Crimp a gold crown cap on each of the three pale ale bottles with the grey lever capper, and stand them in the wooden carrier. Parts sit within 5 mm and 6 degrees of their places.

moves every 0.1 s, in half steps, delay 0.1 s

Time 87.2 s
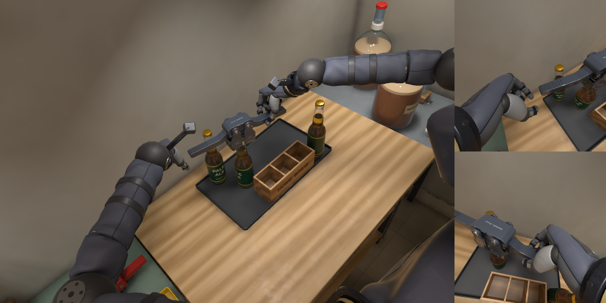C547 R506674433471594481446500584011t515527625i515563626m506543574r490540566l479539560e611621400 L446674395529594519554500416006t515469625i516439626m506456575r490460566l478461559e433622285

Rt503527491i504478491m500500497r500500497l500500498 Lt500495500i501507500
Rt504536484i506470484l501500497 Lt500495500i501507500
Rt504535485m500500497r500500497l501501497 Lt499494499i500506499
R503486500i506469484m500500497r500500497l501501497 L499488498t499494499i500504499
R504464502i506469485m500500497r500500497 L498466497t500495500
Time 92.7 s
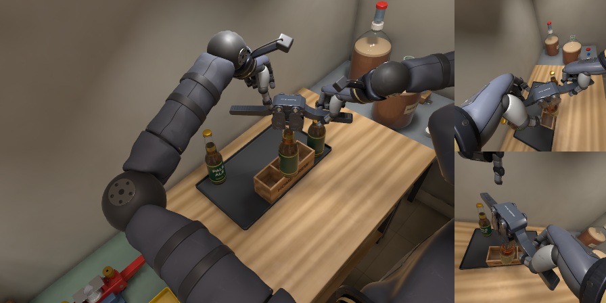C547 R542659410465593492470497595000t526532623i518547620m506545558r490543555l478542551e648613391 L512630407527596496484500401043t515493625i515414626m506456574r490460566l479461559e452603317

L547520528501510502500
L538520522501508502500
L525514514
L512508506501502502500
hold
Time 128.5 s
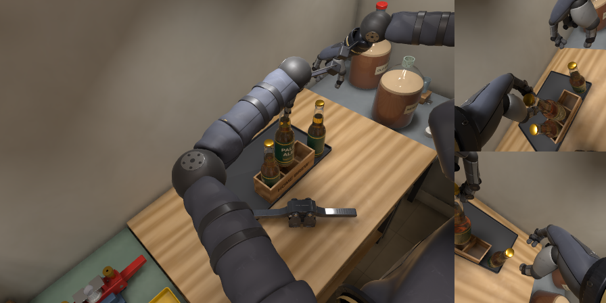C547 R556660454500600500432500573048t515515624i523578625m506578625r490540566l479539560e640603394 L520657423500600502523502403019t515471624i523437626m507439625r490458556l478458551e473613335

L499508496500500497500
L499510496
L500514497
L500520497499500498500
L500528497
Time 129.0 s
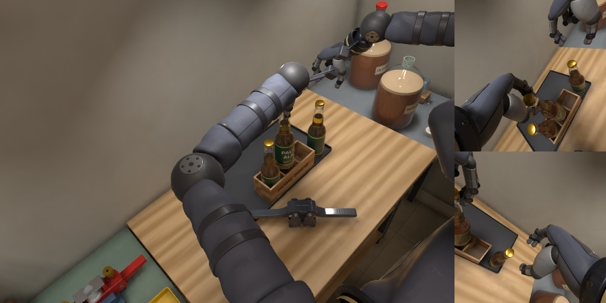C547 R556660454500600500432500573048t515515624i523578625m506578625r490540566l479539560e640603394 L519661423501600502523502403019t515471624i523437626m507439625r490458556l478458551e473616334

L500538500
L500548500e500524497
L500554497e500524497
L500550497e499522496
L500540497
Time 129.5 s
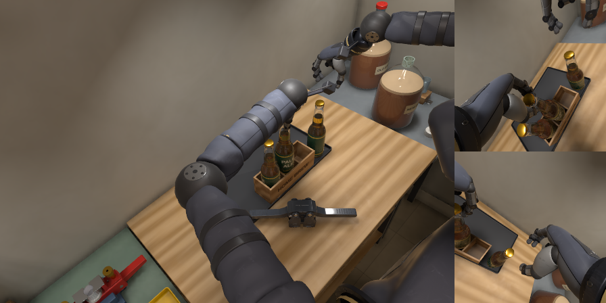C547 R556660454500600500432500573048t515515624i523578625m506578625r490540566l479539560e640603394 L519673423502600502523501403019t515471624i523437626m507439625r490458556l478458551e473622334

L500528500
L502518499
L500508497
hold
hold
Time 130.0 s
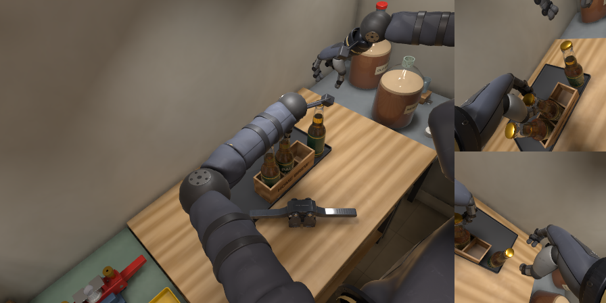C547 R556660454500600500432500573048t515515624i523578625m506578625r490540566l479539560e640603394 L520681423502600502523501403019t515471624i523437626m507439625r490458556l478458551e474626334

hold
R487530492 L500500500t503475491i499514495m499512494
R475556486 Lt501491498i500505499m500504499
R474562484501498502500 Lt500501500i500499500m500499500
R477548489501498502500 Lt500502500i499498500m500498500
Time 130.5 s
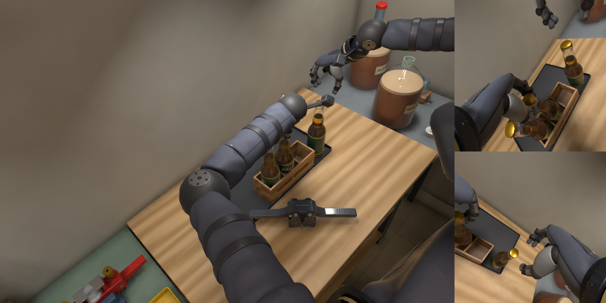C547 R554666452500600500432500573048t515515624i523578625m506578625r490540566l479539560e639605395 L519681422502600502523501403019t515472624i524437626m506439625r490458556l478458551e474626334

R487528492 Lt500502500i499496500m500497500
L500498500t500503500i499496500m500496500
Lt500510500i500489500m500488500r500500503l501502502
L500494500t500511500i500488500m500486500r500501504l501503503
L500476500t500508500r500502507l501502506
